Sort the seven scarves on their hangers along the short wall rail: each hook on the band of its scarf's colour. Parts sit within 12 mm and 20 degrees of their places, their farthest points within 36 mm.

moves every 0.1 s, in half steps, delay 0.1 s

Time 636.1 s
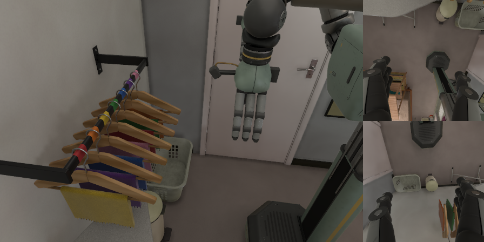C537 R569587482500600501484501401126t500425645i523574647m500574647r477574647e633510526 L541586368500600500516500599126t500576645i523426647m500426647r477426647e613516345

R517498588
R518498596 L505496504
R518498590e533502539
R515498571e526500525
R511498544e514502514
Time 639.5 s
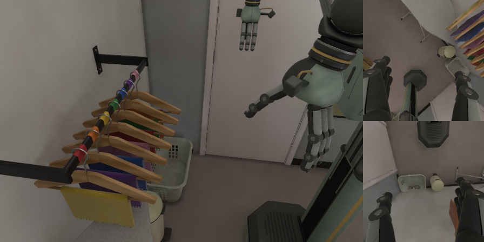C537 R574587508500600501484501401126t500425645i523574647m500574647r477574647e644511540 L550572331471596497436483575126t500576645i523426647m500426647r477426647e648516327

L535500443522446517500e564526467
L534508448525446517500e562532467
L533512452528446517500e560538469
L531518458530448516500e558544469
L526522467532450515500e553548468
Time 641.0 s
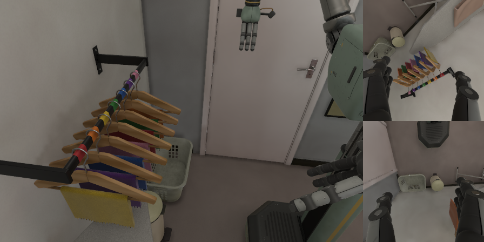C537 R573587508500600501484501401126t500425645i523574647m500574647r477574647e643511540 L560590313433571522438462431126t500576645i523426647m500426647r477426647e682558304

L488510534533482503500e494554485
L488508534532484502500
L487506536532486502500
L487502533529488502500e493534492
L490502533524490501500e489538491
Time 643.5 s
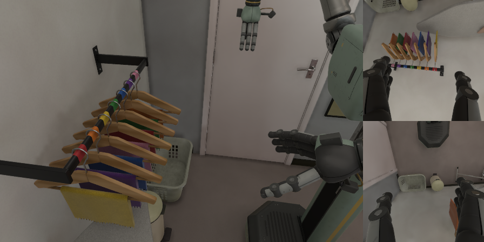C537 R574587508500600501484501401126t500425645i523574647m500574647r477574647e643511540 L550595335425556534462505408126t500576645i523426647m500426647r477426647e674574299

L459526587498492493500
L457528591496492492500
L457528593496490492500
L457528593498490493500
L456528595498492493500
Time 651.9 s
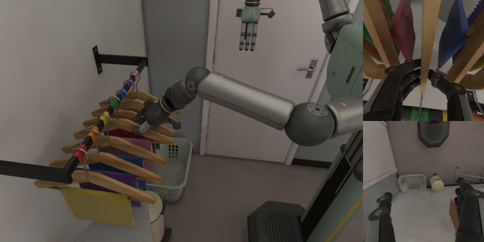C537 R573587508500600501484501401126t500425645i523574647m500574647r477574647e644511540 L464627405431571516483505402006t500514644i523491646m500491646r477490647e575581351

L522474497
L527480495
L525486497
L521494499500502500500
hold
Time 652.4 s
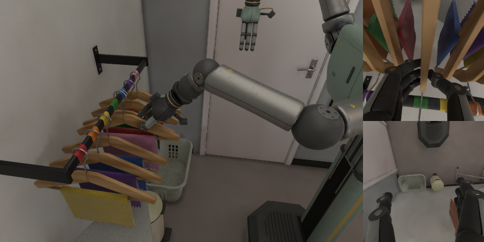C537 R574587508500600501484501401126t500425645i523574647m500574647r477574647e644511540 L469623404431571516483505402006t500514644i523491646m500491646r477490647e577580347

L506498499
hold
hold
hold
L528492497e507494485
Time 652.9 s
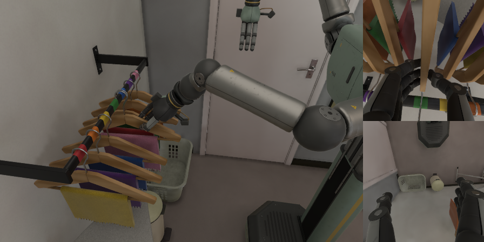C537 R573587508500600501484501401126t500425645i523574647m500574647r477574647e644511540 L469623404431571516482505402006t500514644i523491646m500491646r477490647e577580346

L555488492
L581482488
L598478486r500515493
L606478485
L606480485
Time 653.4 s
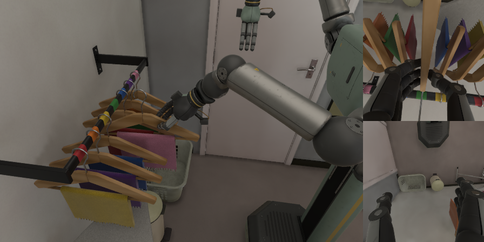C537 R574587508500600501484501401126t500425645i523574647m500574647r477574647e644511540 L490619400431570516482505402006t500514644i523491646m500491646r477490647e585579332

L609482484e541492451
L606482485e539484457
L609482484e542470459
L609484484e545460462
L612486487e549454464
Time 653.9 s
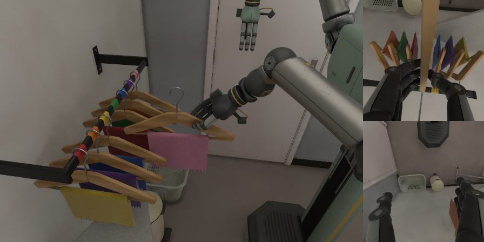C537 R573587508500600501484501401126t500425645i523574647m500574647r477574647e644511540 L520615396431570516482505402006t500514644i523491646m500491646r477490647e598573319

L611488496e543452475
L606490517e520442500
L593490543e493426528
L568494572498500499500e464404566
L544496593e448390602
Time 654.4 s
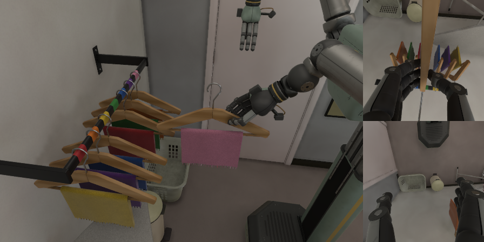C537 R574586508500600501484501401126t500425645i523574647m500574647r477574647e643511540 L545613404431570516482505402006t500514644i523491646m500491646r477490647e600554322

L527496605e452384628
L521498606e471386640
L519498605500498500500e484398646
L521496606e486428647
L521496606e486458634
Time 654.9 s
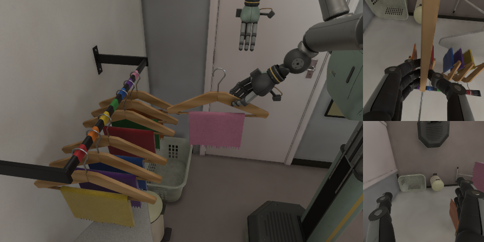C537 R573587509500600501484501401126t500425645i523574647m500574647r477574647e644511540 L551613434431571515483505402006t500514644i523491646m500491646r477490647e593526360

L517498605e503462632
L508498606e509472624
L496500602499502502500e500498607
L470502593e486518583
L442504574e478530554
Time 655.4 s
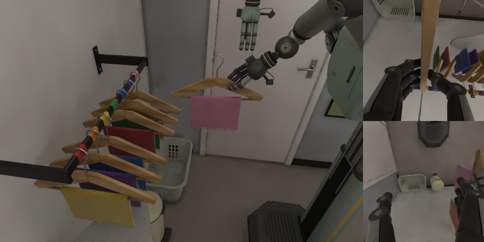C537 R574587509500600501484501401126t500425645i523574647m500574647r477574647e644511540 L550613463431571515483504402006t500514644i523491646m500491646r477490647e593522392

L418506550e466544524
L403508526e461548505
L393508513e464544500
L396508509t500476488m500515493r500516492e472540503
L394510511e474542510
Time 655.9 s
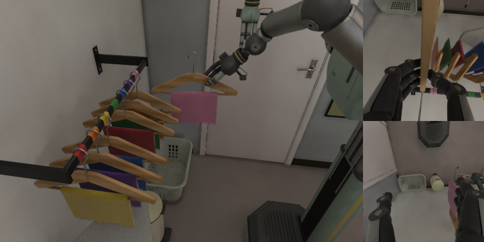C537 R573587508500600501484501401126t500425645i523574647m500574647r477574647e644511540 L523616472431571515483504402006t500514644i523491646m500491646r477490647e585533396

L396512512e476542517
L395512514e477546525
L394514511e478552531
L396516509e482554539
L404514508503500502500e480562538
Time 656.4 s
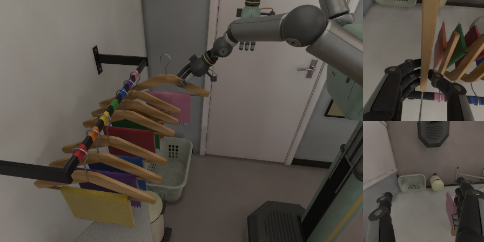C537 R573587509500600501484501401126t500425645i523574647m500574647r477574647e644511540 L494621477432571515483504402006t500514644i523491646m500491646r477491646e579545405

L423508508e482564532
L443506501
L471502498
hold
hold
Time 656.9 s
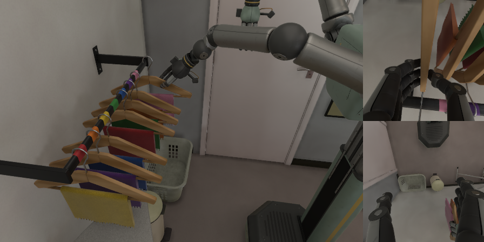C537 R573587509500600501484501401126t500425645i523574647m500574647r477574647e644511540 L481623479431571516483505402006t500514644i523491646m500491646r477491646e577555411

hold
hold
hold
L501498496
L501498493
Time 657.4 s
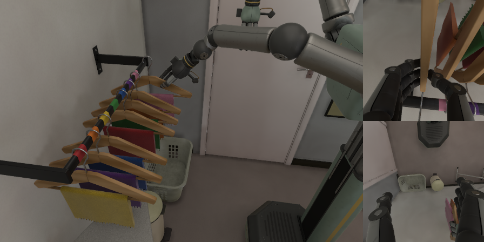C537 R573587509500600501484501401126t500425645i523574647m500574647r477574647e644511540 L481623478431571516483505402006t500514644i523491646m500491646r477491646e577555411

hold
hold
hold
L490496500
L478498503500502500500e495536522
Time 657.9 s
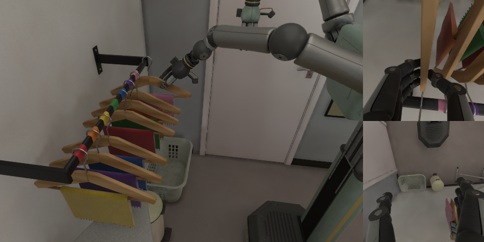C537 R574587509500600501484501401126t500425645i523574647m500574647r477574647e644511540 L479623478431571516483505402006t500514644i523491646m500491646r477491646e577556411

L478504503
L483512499
L490516500500500503500
L496520499
L496520499500502503500
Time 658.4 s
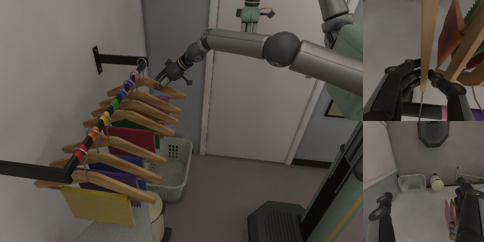C537 R573587509500600501484501401126t500425645i523574647m500574647r477574647e644511540 L474628479431571516482505402006t500514644i523491646m500491646r477491646e576563415

L494520498
L492518497
L494518498501500498500t500481492i500510496m500511495r500512495e500534513
L498510499t500494498i500504499m500504499r500504499e500530510
L504506495t500501500i500499500m500499500r500499500
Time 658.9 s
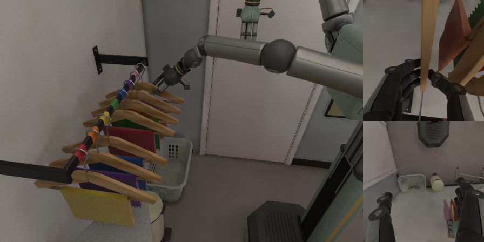C537 R573587509500600501484501401126t500425645i523574647m500574647r477574647e644511540 L472633480432571517481505402007t500515644i523491647m500491647r477491647e576569417

hold
Lm500499500r500499500
Lt500500499i500499500m500499500r500499500
Lt500502500i500497500m500497500r500497500
Lt500507499i500490499m500491499r500491499
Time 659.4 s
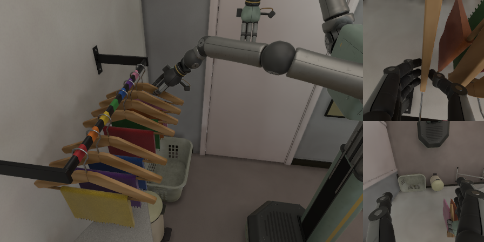C537 R574587509500600501484501401126t500425645i523574647m500574647r477574647e644511540 L472633479431571517481505402012t500517644i523488647m500488647r477488647e576569417

Lt500512500i500488500m500488500r500488500
Lt500509500m500490500r500490500
Lt500504500
L505496497t500500501
L507496495
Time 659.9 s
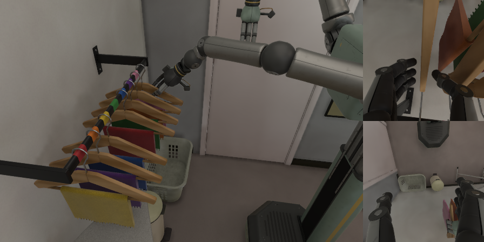C537 R574587509500600501484501401126t500425645i523574647m500574647r477574647e644511540 L472633479431571517481505402032t500526644i523477647m500477647r477477647e576569417

hold
Lt500499500
hold
hold
L517480495
L526460493
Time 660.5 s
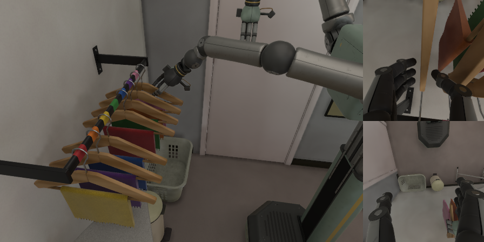C537 R573587509500600501484501401126t500425645i523574647m500574647r477574647e644511540 L473632479431571517481505402031t500525645i523477647m500476647r477476647e575567415

L537438486
L541430477
L528444445
L509472415e494466421
L493488395
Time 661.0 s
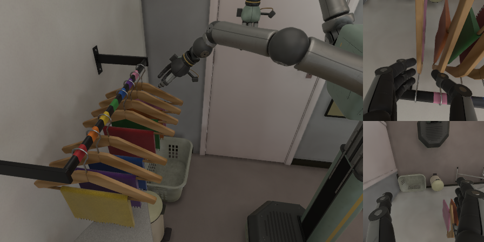C537 R574587509500600501484501401126t500425645i523574647m500574647r477574647e644511540 L480618469431570517481505402031t500525645i523477647m500476647r477476647e574554398

L487498393
L487500393
L489500394
L489498397e507496427
L490498400500498500500
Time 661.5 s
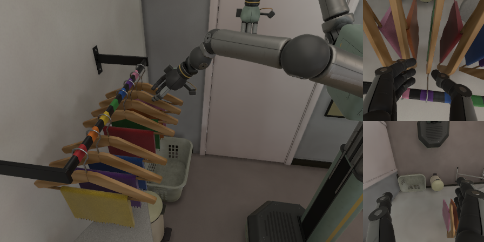C537 R573587508500600501484501401126t500425645i523574647m500574647r477574647e644511540 L476618440431571517481505402031t500525645i523477647m500476647r477476647e574552373

L489496397
L488500396
L487500393e517506437
L488500399e518504445
L488498399e518508448
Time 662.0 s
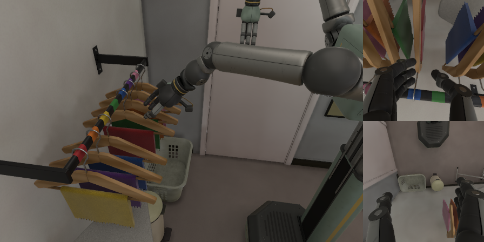C537 R573587508500600501484501401126t500425645i523574647m500574647r477574647e644511540 L472618411431571516482505402031t500525645i523477647m500476647r477476647e579552354

L488500402e517512452
L486502408
L484508416
L484512436
L488512457
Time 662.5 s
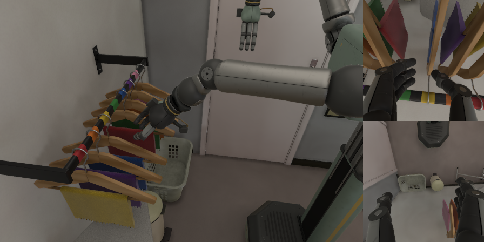C537 R574587508500600501484501401126t500425645i523574647m500574647r477574647e644511540 L467620387431571516482505402031t500525645i523477647m500476647r477476647e583556342

L493506479
hold
hold
hold
hold
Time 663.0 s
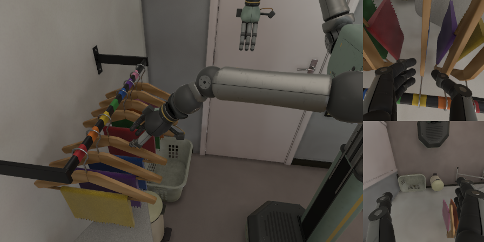C537 R574587508500600501484501401126t500425645i523574647m500574647r477574647e644511540 L466621385431571516482505402031t500525645i523477647m500476647r477476647e583557342

hold
L503498502
L501498506
hold
hold
hold
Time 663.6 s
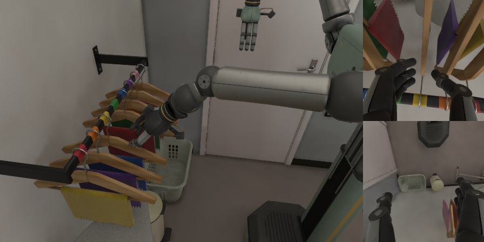C537 R573587508500600501484501401126t500425645i523574647m500574647r477574647e644511540 L465621385431571516482505402031t500525645i523477647m500476647r477476647e583557342

hold
L496512505
L485528509t500498500i500502500m500502500r500502500
L480538509t500495500i500505500m500505500r500505500
L478536505t500495500i500505500m500505500r500505500
